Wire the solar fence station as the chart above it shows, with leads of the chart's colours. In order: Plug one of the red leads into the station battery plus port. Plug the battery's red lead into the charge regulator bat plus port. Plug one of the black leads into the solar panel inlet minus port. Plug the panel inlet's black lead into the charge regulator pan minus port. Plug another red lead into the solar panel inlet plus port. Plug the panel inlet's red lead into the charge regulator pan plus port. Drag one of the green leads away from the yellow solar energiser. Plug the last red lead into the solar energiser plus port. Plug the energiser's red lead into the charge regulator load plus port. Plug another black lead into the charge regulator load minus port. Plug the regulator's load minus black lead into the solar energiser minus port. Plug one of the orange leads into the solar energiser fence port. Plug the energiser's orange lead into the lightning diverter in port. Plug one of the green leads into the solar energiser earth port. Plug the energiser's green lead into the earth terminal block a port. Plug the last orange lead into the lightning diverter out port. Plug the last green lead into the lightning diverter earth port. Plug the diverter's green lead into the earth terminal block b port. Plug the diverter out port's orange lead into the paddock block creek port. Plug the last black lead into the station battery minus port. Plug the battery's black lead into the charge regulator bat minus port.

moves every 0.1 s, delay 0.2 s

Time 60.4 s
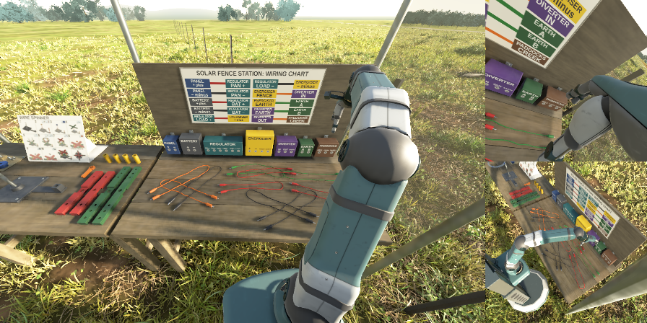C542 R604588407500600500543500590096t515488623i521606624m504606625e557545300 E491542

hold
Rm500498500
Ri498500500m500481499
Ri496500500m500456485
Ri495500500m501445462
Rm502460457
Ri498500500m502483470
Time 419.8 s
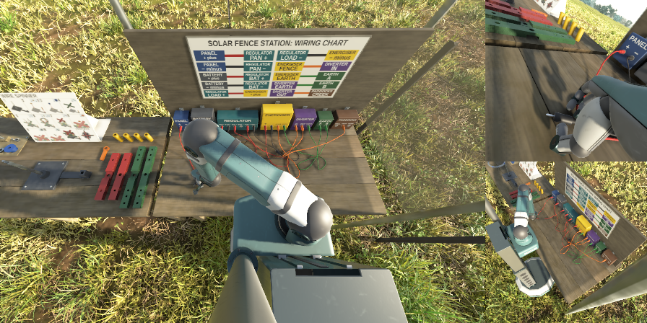C564 R438724325477596483440500580016t517526606i517569607m506543574e478587307 E500564

hold
hold
R501501500
R500502500
hold
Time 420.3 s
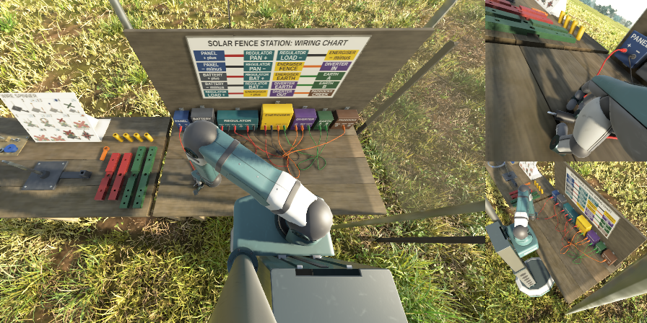C564 R438726325477596484440500580016t517526606i517569607m506543574e478589307 E500564

hold
hold
R501502500t501500500
R501503500
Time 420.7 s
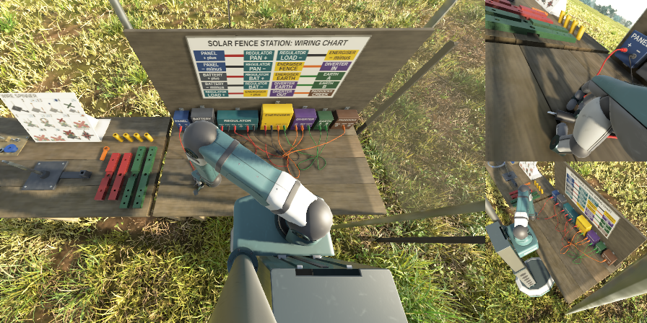C564 R438726325477596484440500580016t517526606i517569607m506543574e478589307 E500564

hold
Rt500499501
hold
R500502500
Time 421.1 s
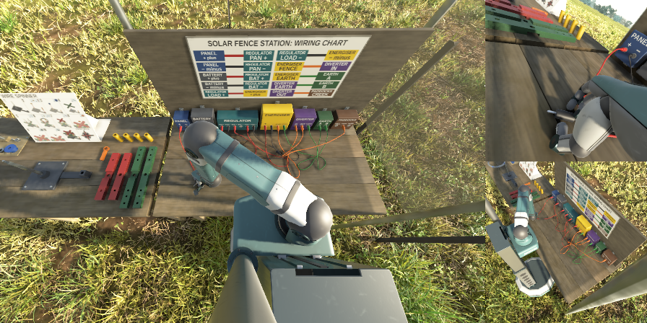C564 R438726325477596483440500580016t517526606i517569607m506543574e478589308 E500564

Rt500504501i500496501
hold
Ri500495501
Ri500495500
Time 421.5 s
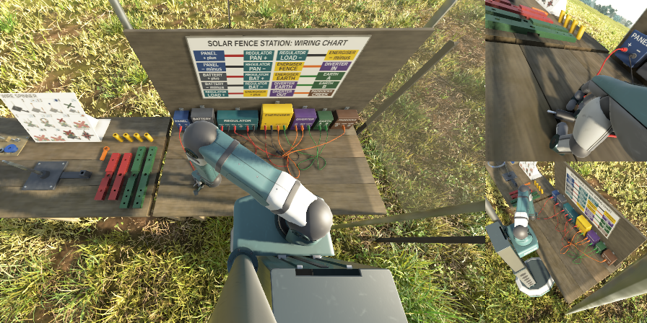C564 R438726325477596483440500580015t517526606i517568607m506543574e478589308 E500564

Rt500502500i501495500
Rt500502500i501495500
Rt500497500i501495500
Ri500495500
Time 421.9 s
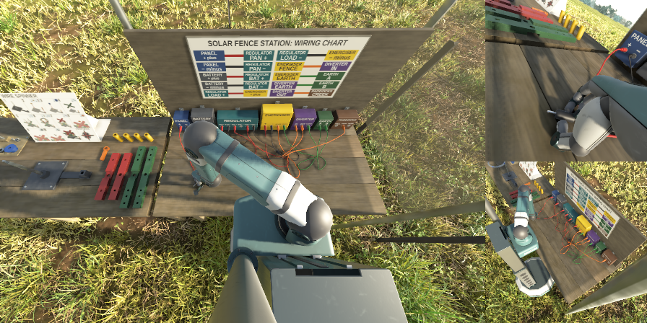C564 R438726325477596484440500580008t518530606i518562608m506543574e478589308 E500564

Ri500495500
Ri500495500
Ri500495500
Rt500504499i501497498
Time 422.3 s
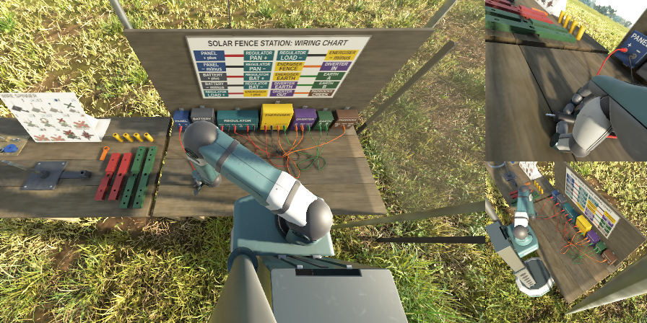C564 R438726325477596484440499580008t518527606i519556608m506543574e478589308 E500564

Rt501514496i503489493m500500498
Rt502522490i504482486m500500497
R500501500t502523488i505479485m500500497
R500496500t502523487m500500497
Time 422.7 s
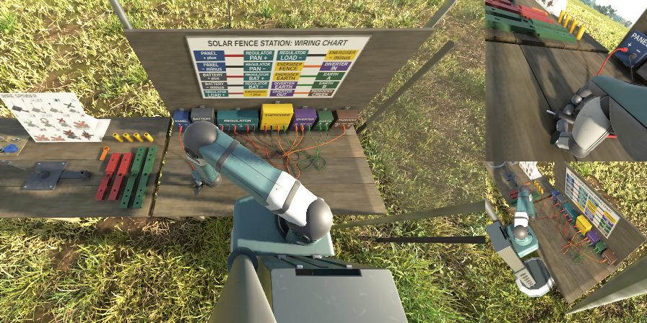C564 R438727325477596484440500580004t518530606i519554607m506543573e478589308 E500564

R503488500499501500500i505478484m500500497
R518474498496507502500t501521487i505478485m500500497
R534462496492515504500t500517490i504481488m500500497
R541454501486525507500t500513492i503484490m500500497
